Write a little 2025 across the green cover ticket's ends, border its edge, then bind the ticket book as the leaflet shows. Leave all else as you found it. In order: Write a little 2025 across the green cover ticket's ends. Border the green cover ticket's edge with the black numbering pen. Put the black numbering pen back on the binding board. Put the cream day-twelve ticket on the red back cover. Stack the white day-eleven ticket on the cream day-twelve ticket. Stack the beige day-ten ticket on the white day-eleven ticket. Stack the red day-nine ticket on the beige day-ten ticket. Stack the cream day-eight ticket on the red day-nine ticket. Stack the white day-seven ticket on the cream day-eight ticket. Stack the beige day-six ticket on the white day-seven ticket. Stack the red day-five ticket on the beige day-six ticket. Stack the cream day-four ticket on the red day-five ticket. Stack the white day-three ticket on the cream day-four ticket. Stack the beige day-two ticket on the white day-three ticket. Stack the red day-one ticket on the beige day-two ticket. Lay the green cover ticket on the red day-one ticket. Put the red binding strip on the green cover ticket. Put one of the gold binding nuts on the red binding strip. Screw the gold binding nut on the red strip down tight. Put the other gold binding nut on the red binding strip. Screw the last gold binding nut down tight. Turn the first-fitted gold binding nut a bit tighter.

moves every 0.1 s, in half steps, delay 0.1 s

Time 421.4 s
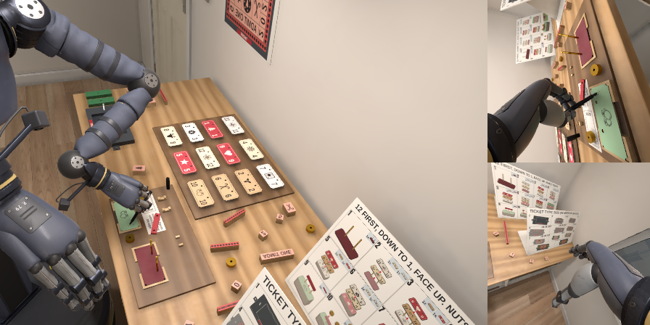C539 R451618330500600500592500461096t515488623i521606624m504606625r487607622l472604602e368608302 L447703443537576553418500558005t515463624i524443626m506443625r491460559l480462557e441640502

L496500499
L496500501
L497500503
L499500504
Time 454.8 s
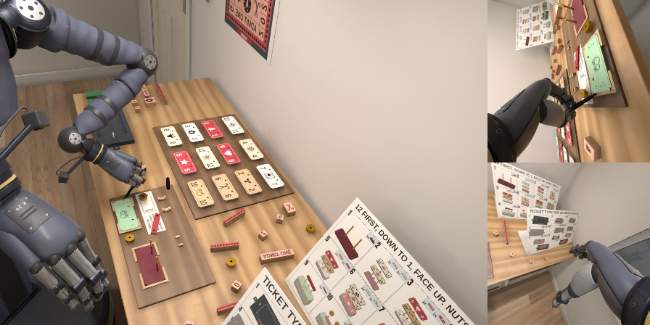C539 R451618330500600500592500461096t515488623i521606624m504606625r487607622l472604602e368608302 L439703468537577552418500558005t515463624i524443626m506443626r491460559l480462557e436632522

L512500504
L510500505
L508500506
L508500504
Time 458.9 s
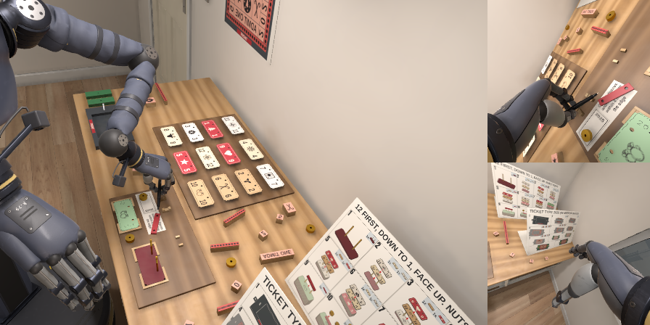C539 R451618330500600500592500461096t515488623i521606624m504606625r487607622l472604602e368608302 L458702459496598518402500481005t515463624i524443626m506443626r491460559l480462557e436631522

L508510497481472494500
L508510497483472493500
L506516498485474495500
L504524499488480496500
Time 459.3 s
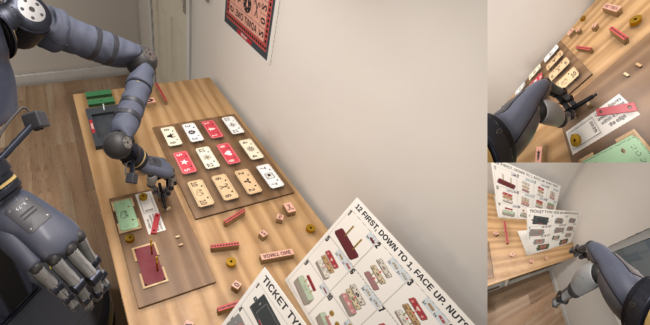C539 R451618330500600500592500461096t515488623i521606624m504606625r487607622l472604602e368608302 L459705458499600504408500460005t515463624i524443626m506443626r491460559l480462557e435633522

L502526499
L501528502
L500524500500500500500
L500518500
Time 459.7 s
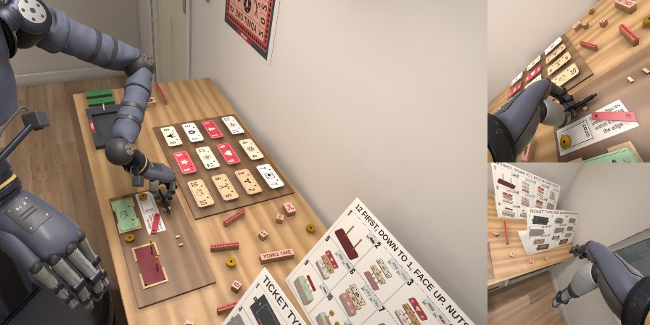C539 R451618330500600500592500461096t515488623i521606624m504606625r487607622l472604602e368608302 L460711457500600500411500454005t515463624i524443626m506443626r491460559l480462557e434636521

L500510500
hold
hold
Lt502485494i498507497m500508496l500501501
Lt501495498i499503499m500503499
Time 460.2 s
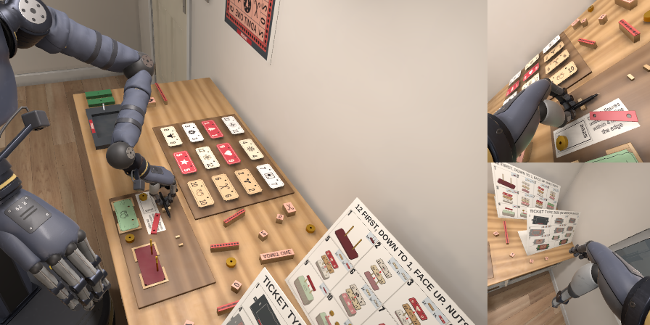C539 R451618330500600500592500461096t515488623i521606624m504606625r487607622l472604602e368608302 L460713457500600500411500454005t515463624i524443626m506443626r491460559l480462557e433637521

Lt500501500i500499500m500499500l500499500
Lt500502500i500498500m499498500l500499499
Lt500503500i500497500m500497500
Lt500504500i500496500m500496500l501500500
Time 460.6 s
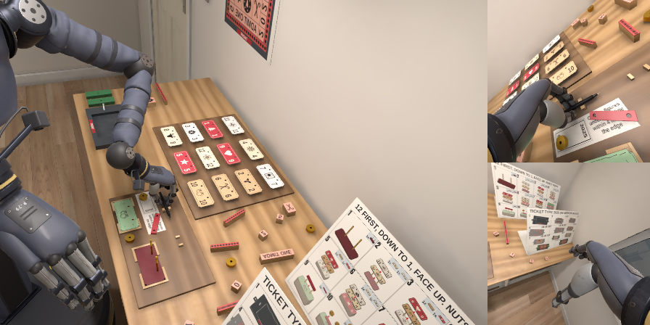C539 R451618330500600500592500461096t515488623i521606624m504606625r487607622l472604602e368608302 L460713457500600500411500454010t515465624i524441626m506440626r491460558l479462556e433637521

Lt500506500i500493499m500494499r500500502l500500502
L500498500i500495499m500496499
Lm500498500r499499505l500499502
Lr500500504
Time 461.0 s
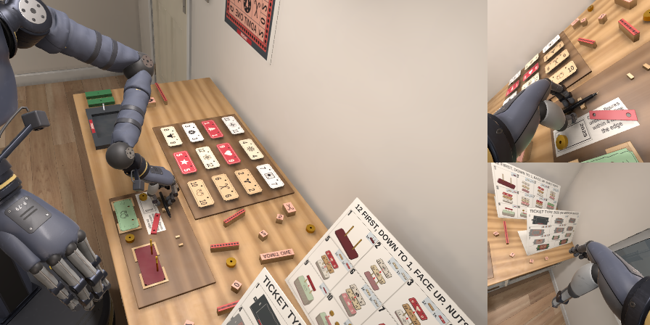C539 R451618330500600500592500461096t515488623i521606624m504606625r487607622l472604602e368608302 L460713457500600500411500454021t515470624i524435625m506435625r490460561l479462558e433637521

Li499500500r500500504l500499501
Lr500500502
L500500500r500500502
hold
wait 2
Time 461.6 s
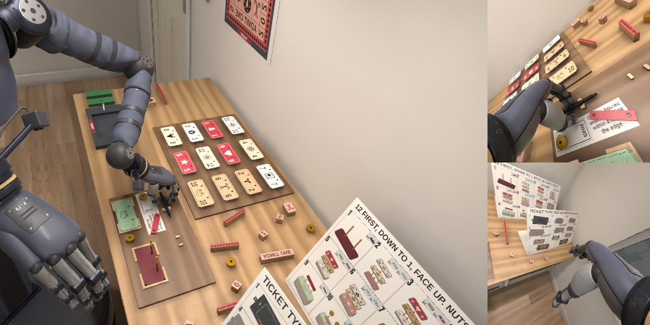C539 R451618330500600500592500461096t515488623i521606624m504606625r487607622l472604602e368608302 L460713457500600500411500454021t515471624i523435625m506435626r490460566l478461559e433637521

Le477520506
Le459536510
Le454540508
L500500500e453540506
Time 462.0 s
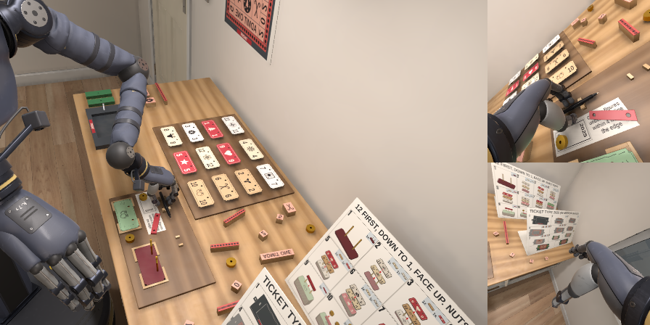C539 R451618330500600500592500461096t515488623i521606624m504606625r487607622l472604602e368608302 L460713457500600500411500454021t515471624i523435625m506435626r490460566l478461559e427643523

Le452540502
Le449540499
Le447540495
Le446538492
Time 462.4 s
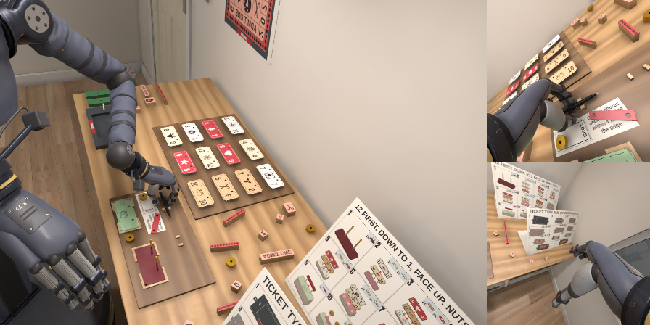C539 R451618330500600500592500461096t515488623i521606624m504606625r487607622l472604602e368608302 L460713457499600500411499454021t515471624i523435625m506435626r490460566l478461559e416651523

Le443538489
Le441540485
Le445536482
hold
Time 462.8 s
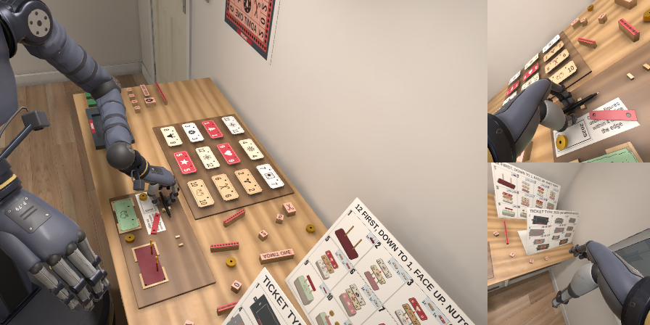C539 R451618330500600500592500461096t515488623i521606624m504606625r487607622l472604602e368608302 L460713457499600500411499454021t515471624i523435625m506435626r490460566l478461559e403659519

hold
hold
L501474502t500507501i500494501m500494500
L500446500t500515501i500486501m500485500
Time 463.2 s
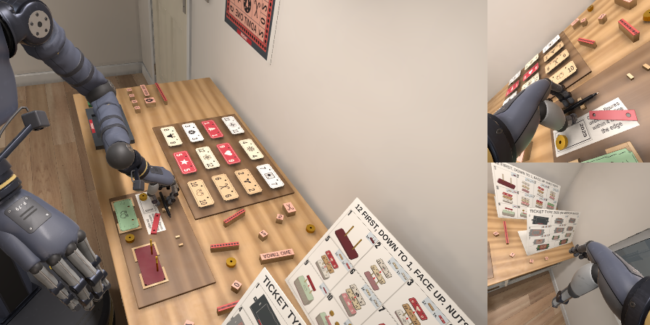C539 R451618330500600500592500461096t515488623i521606624m504606625r487607622l472604602e368608302 L460711457500600500411500454023t515472624i523434625m506434626r490460566l478461559e403660519

L500428500t500519500i500482500m500482500
L501420502
L508418516
L515428535500500500500
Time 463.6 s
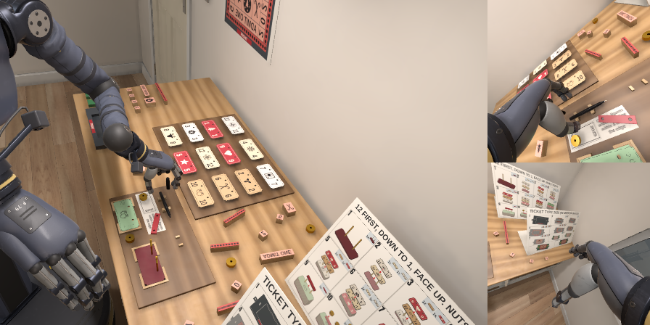C539 R451618330500600500592500461096t515488623i521606624m504606625r487607622l472604602e368608302 L461694459500600500411500454058t515490624i523416625m506416626r490460566l478461559e406657521

L527456563
L537484585502502499500
L542496593e492436577
L542500595499502498500e491428575
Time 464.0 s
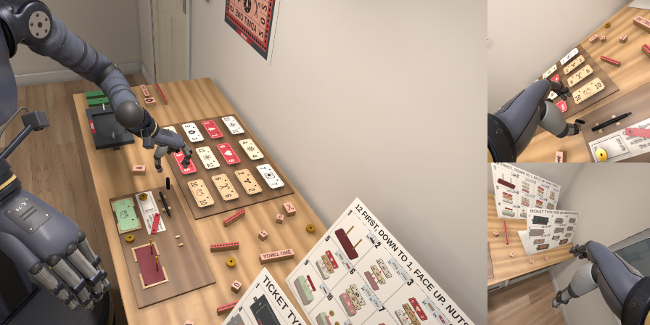C539 R451618330500600500592500461096t515488623i521606624m504606625r487607622l472604602e368608302 L468688475500600501411501455060t515491624i523416625m506416626r490460566l478461559e406647534

L542500595499502498500
L542500593501502497500
L542498593
L542500595501502497500
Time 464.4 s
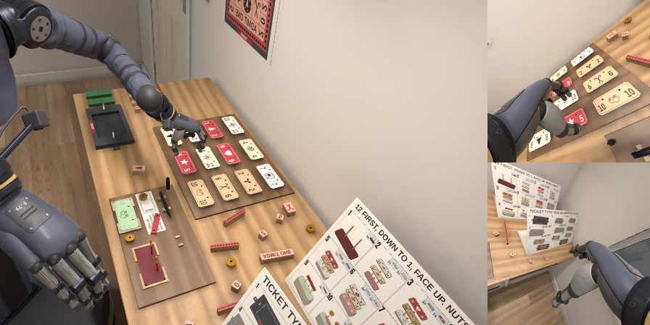C539 R451618330500600500592500461096t515488623i521606624m504606625r487607622l472604602e368608302 L477688496502600501410502456060t515491624i523416625m506416626r490460566l478461559e403631548

L542502593e494430536
L538508588e497442527
L533524575501502497500e494472513
L525542557e492502503
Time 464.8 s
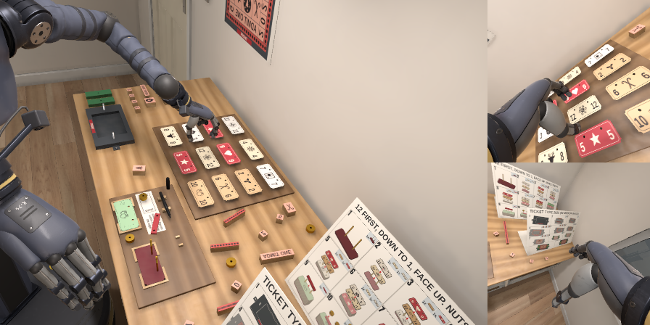C539 R451618330500600500592500461096t515488623i521606624m504606625r487607622l472604602e368608302 L486691515503600501410503457060t515491624i523416625m506416626r490460566l478461559e401620554

L514556533
L507562513
L501558502
L499550498
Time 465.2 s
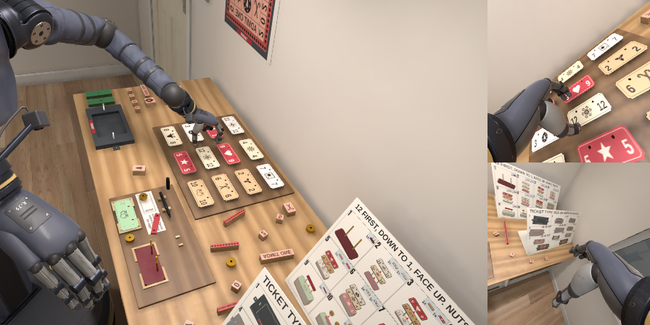C539 R451618330500600500592500461096t515488623i521606624m504606625r487607622l472604602e368608302 L488703520503600501409503458060t515491624i523416625m506416626r490460566l478461559e400627551

L499528498
L500508500
hold
hold
hold
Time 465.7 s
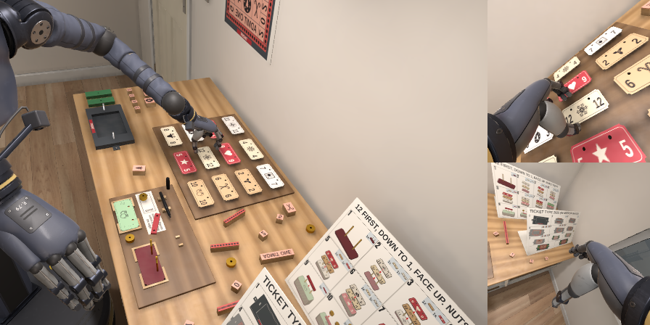C539 R451618330500600500592500461096t515488623i521606624m504606625r487607622l472604602e368608302 L488707520503600501409504458060t515491624i523416625m506416626r490460566l478461559e399631549

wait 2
L497514503
L497528503501500502500
L499532503
L500528500
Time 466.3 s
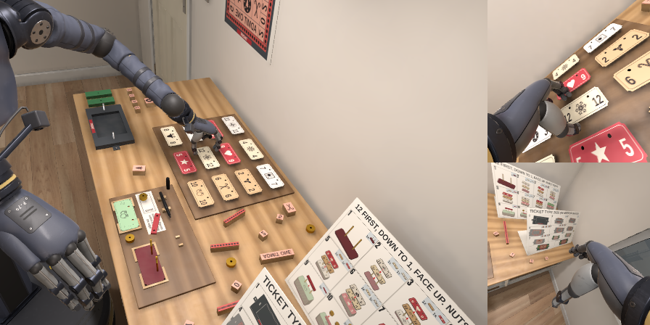C539 R451618330500600500592500461096t515488623i521606624m504606625r487607622l472604602e368608302 L487711520502600502409503458060t515491624i523416625m506416626r490460566l478461559e399634548

L498516501
hold
hold
hold
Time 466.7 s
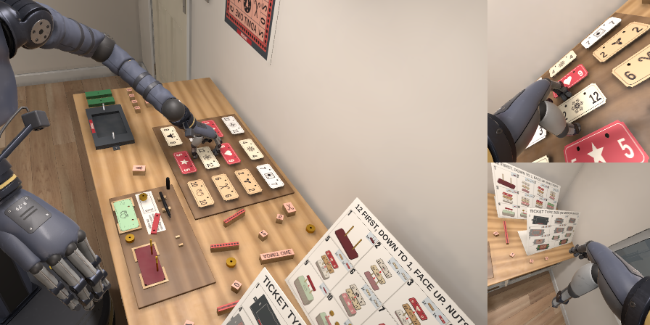C539 R451618330500600500592500461096t515488623i521606624m504606625r487607622l472604602e368608302 L487714520503600502409503458060t515491624i523416625m506416626r490460566l478461559e399635547

Lt500495500i500504500m500505499
Lt500487500i500512500m500512499
Li500512500m500512500
Lt500489500i500510500m500506500
Lt501496500i500499500m500500499
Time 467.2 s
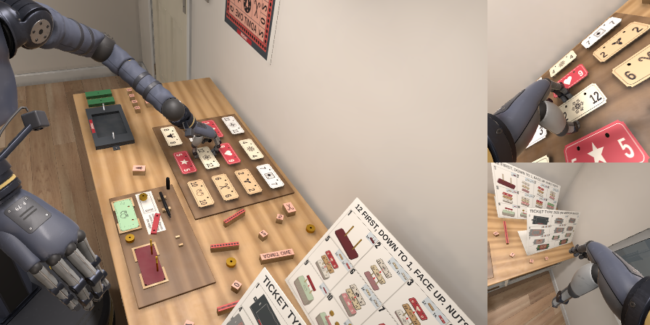C539 R451618330500600500592500461096t515488623i521606624m504606625r487607622l472604602e368608302 L487714520502600502409503458048t515486625i524423626m506423626r490460566l478461559e399635547

L500502500t501491499i500500499m500501499r500500498l501500498
Lt501488498i499502499m500503498r500500497
Li499504499m500505499l501500497
Lt501488499i499507500m500507499r500500497
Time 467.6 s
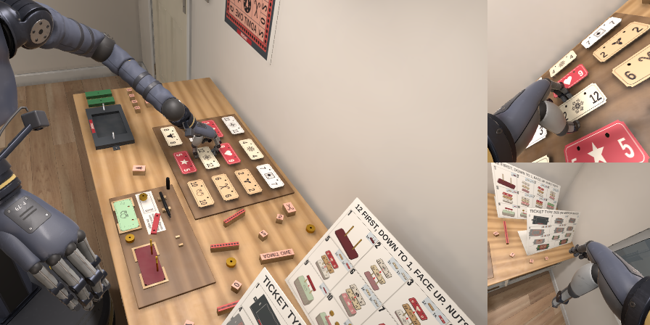C539 R451618330500600500592500461096t515488623i521606624m504606625r487607622l472604602e368608302 L487714520502600502409503458048t515485624i523421625m506422625r490460563l479461558e399635547

Lr500500497l501500498
Lt501488499l500500498
L500498500i500506499r500500497l500500498
L500482500
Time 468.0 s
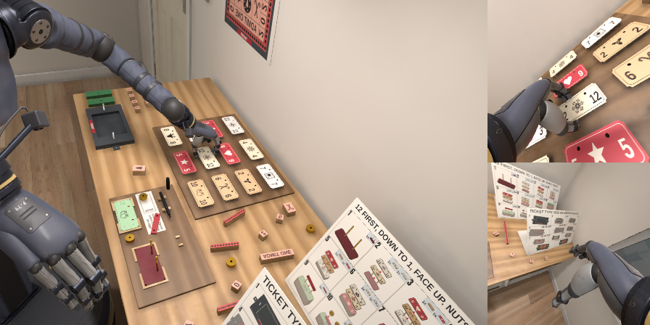C539 R451618330500600500592500461096t515488623i521606624m504606625r487607622l472604602e368608302 L487714520502600502409503458048t515485625i523422626m506423625r491460561l479461555e399635547

L500458500r500499497l500499498
L500432500e509444526
L499414496e515428531
L496410476r499499499l500499498
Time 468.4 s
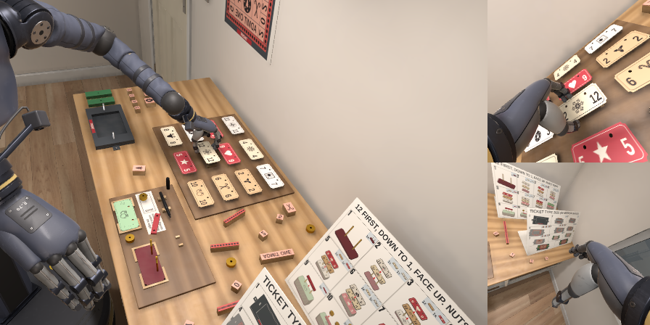C539 R451617330500600500592500461096t515488623i521606624m504606625r487607622l472604602e368608302 L487703520503600502409503458047t515485625i524422625m506423625r491459558l479460553e400624552

L491420452
L485448427
L480478407t500488498r500499499l500499499
L479494399
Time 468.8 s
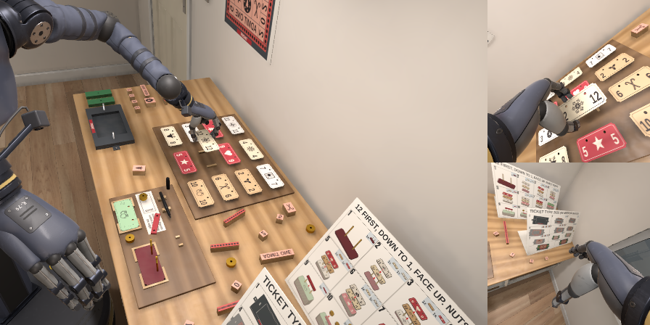C539 R451618330500600500592500461096t515488623i521606624m504606625r487607622l472604602e368608302 L484688508503600502410503458047t515485625i524422625m506423625r490459557l478459551e404625551

L478498397
L478500397
L478500397e526568436
L478500397e526562431
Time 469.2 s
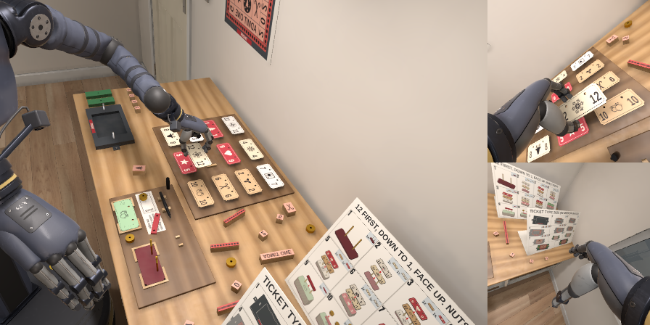C539 R451618330500600500592500461096t515488623i521606624m504606625r487607622l472604602e368608302 L480688486503600502410503458047t515485624i524423625m507423625r490458556l478458551e408641538

L478500397e524560425
L476500398498500501500e524556419
L477500400e523550415
L479500399e522544412
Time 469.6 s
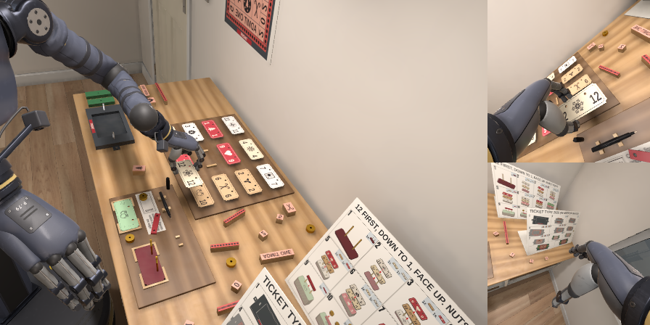C539 R451618330500600500592500461096t515488623i521606624m504606625r487607622l472604602e368608302 L475688463503600501410503457047t515485624i524423625m507423625r490458556l478458551e414654520

L479502399e521538410
L478500397e518532409
L476500398e515526405
L477500400e513518406
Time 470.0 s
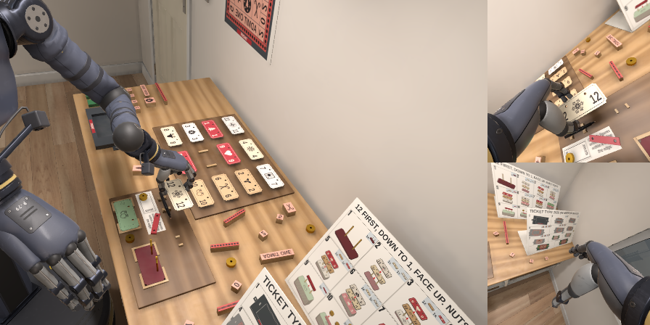C539 R451618330500600500592500461096t515488623i521606624m504606625r487607622l472604602e368608302 L470688441503600501410503457047t515485624i524423625m507423625r490458556l478458551e418661500

L478502402e509514407
L480508407e503510414
L482516419e498506429
L489530451t502488498r500499500
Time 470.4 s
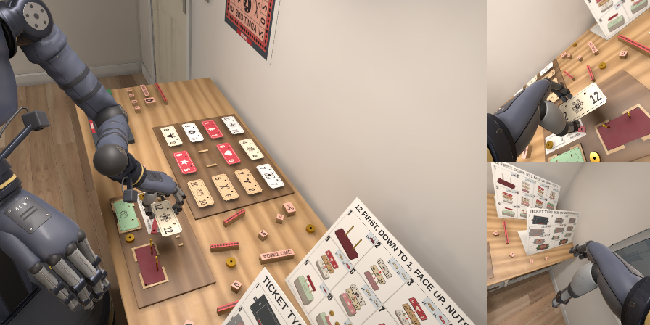C539 R451618330500600500592500461096t515488623i521606624m504606625r487607622l472604602e368608302 L466689420502600501410503458047t515485624i524423625m507423625r490458556l478458551e419663481

L495538480
L497526499
L501508502
hold
